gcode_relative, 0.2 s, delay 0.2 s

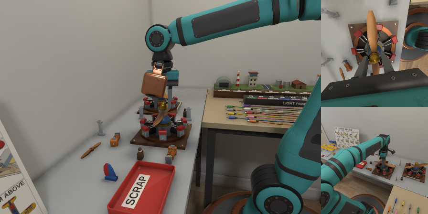R 318 295 118, 0 0 -100, -47 -88 -1, 36. Camera -307 548 341, 88 -34 -32, -37 -93 -3

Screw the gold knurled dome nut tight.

G91 G1 X0.4 Y-0.2 Z0.1 A0.1 B0.1 C21.6 S36.4
